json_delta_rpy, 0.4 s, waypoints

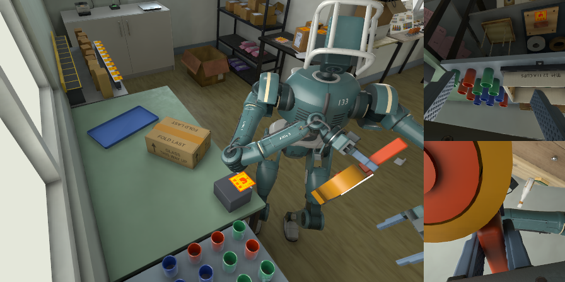R 394 111 341, 62 76 -19, -70 43 -57, 22. L 556 171 211, 13 -62 -77, 98 21 0, 92. Base. Camera 981 -266 880, -74 -14 -66, -19 98 1

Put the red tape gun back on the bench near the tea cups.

{"right": {"position": {"x": 27.6, "y": -147.2, "z": -7.9}, "rotation": {"roll": -13.4, "pitch": 12.1, "yaw": 9.1}, "grip": 0.00}, "left": {"position": {"x": 0.0, "y": 1.1, "z": 10.7}}}
